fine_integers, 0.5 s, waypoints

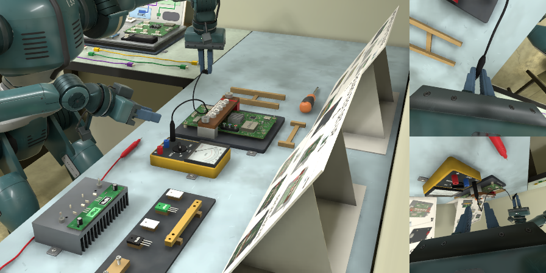R 435 2 912, 23 85 -48, -97 26 1, 28. L 305 383 885, -6 12 -99, -89 -46 -1, 11. Base. Camera 1192 -788 1413, -54 71 -46, 80 61 0
43498,198,91201,-13186,17277,7869,2792,30510,38329,88509,-26187,15855,1710,1103,0,0,0

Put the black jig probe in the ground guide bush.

43502,238,91147,-13186,17281,7865,2792,36501,28483,93186,-28920,15189,-5844,0,17,25,-5
